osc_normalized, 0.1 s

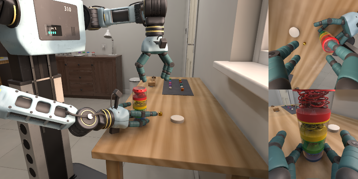R 460 18 818, 30 93 -19, 95 -31 0, 112, tips 19 -66 131, 19 66 131, -19 30 137, -19 -30 137. L 502 49 953, 0 -1 -100, -76 -65 0, 61, tips 19 39 131, 19 -38 131, -19 -39 131, -19 39 131. Base. Camera 736 -501 1077, -48 84 -27, 87 49 -2

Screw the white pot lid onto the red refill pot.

[0.000, 0.000, 0.000, 0.000, 0.000, 0.000, -1.00, 0.000, 0.000, 0.000, 0.000, 0.000, 0.000, 0.000, 0.000, 0.000, 0.000, 0.000, 0.000, 0.068, 0.044, -0.059, -0.005, 0.003, 0.338, -0.09, 0.000, 0.000, 0.000, 0.000, 0.000, 0.000, 0.000, 0.000, 0.000, 0.000, 0.000, 0.000, 0.000, 0.000, 0.000]
